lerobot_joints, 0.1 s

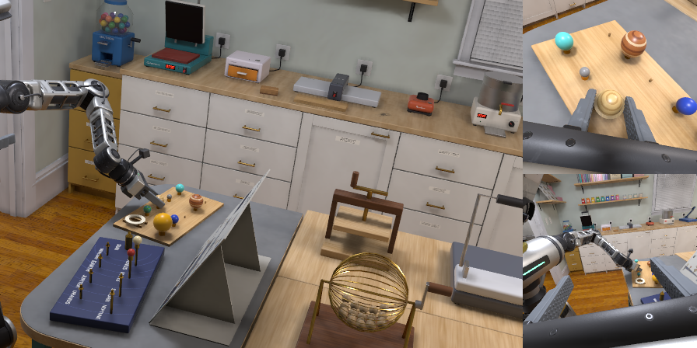R joints 49 28 -9 104 -53 87 -42, 372 -97 1257, -26 96 -7, 95 27 13, 110. L joints 13 83 -42 122 -163 78 107, 392 487 917, 46 60 -65, 79 -61 0, 39. Torso joints 447. Camera 1536 -968 1826, -45 81 -39, 84 53 13
{"right_j1.pos": 49.3, "right_j2.pos": 28.4, "right_j3.pos": -9.0, "right_j4.pos": 104.4, "right_j5.pos": -53.2, "right_j6.pos": 87.1, "right_j7.pos": -41.6, "right_grip.pos": 100, "left_j1.pos": 13.3, "left_j2.pos": 83.4, "left_j3.pos": -41.8, "left_j4.pos": 122.1, "left_j5.pos": -162.6, "left_j6.pos": 78.3, "left_j7.pos": 106.6, "left_grip.pos": 36, "t1.pos": 446.8}

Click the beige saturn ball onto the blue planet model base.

{"right_j1.pos": 49.3, "right_j2.pos": 28.4, "right_j3.pos": -9.0, "right_j4.pos": 104.4, "right_j5.pos": -53.2, "right_j6.pos": 87.1, "right_j7.pos": -41.6, "right_grip.pos": 100, "left_j1.pos": 13.3, "left_j2.pos": 83.5, "left_j3.pos": -41.8, "left_j4.pos": 122.1, "left_j5.pos": -162.6, "left_j6.pos": 78.4, "left_j7.pos": 106.6, "left_grip.pos": 27, "t1.pos": 446.8}
